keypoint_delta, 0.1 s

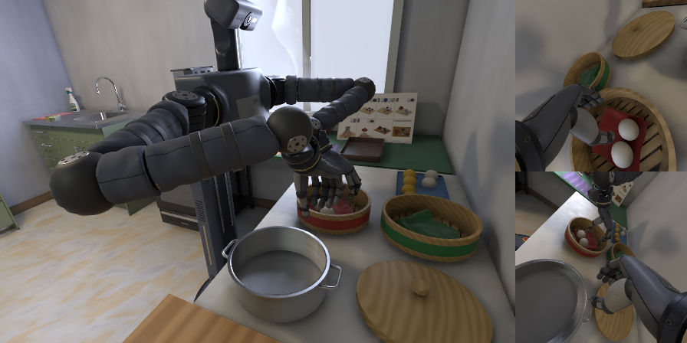R 92 299 488, 0 100 0, 62 0 79, 35, tips 15 22 124, 21 72 125, 4 72 125, -12 73 122, -28 74 109. L 225 412 744, 0 100 0, -80 0 60, 65, tips 15 -7 125, 21 -87 126, 4 -87 125, -13 -87 122, -28 -90 109. Base. Camera 521, -3 39 92, 100 8 0

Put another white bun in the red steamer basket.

R500500500497500496503500503t500500500i500500500m500500500r500499500l500499500 L507497499496500502503500497t501501500i500500500m500500500r500500500l501500500 B500500500
